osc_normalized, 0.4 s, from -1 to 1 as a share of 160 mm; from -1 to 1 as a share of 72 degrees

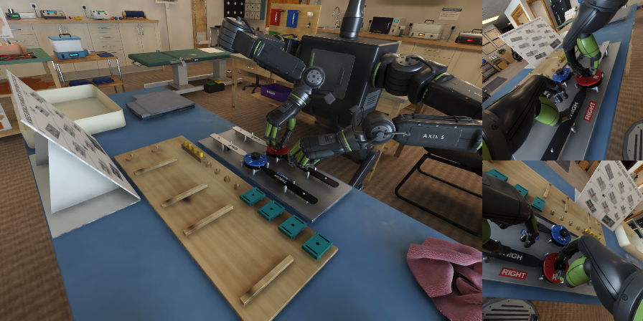R 351 28 62, 0 0 -100, 97 -23 0, 18, tips 12 31 123, 24 62 125, 7 65 126, -10 41 57, -22 41 52. L 367 133 48, 1 -35 -94, -71 66 -25, 22, tips 16 -30 124, 24 -67 125, 6 -67 125, -10 -40 66, -21 -39 60. Base. Camera 906 457 440, -57 -62 -55, -76 65 4

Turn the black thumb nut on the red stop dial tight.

[0.000, 0.000, 0.000, -0.006, -0.001, -0.084, 0.94, 0.006, 0.001, 0.005, 0.000, 0.000, 0.000, 0.000, 0.000, 0.000, 0.002, 0.013, -0.007, -0.003, 0.006, -0.005, 0.000, 0.000, 0.000, 0.000, 0.000, 0.000, 0.14, -0.007, 0.009, 0.001, 0.000, 0.000, 0.000, 0.000, 0.000, 0.000, 0.000, 0.000, 0.000, 0.000, 0.000, 0.000, 0.000, 0.000, 0.000]
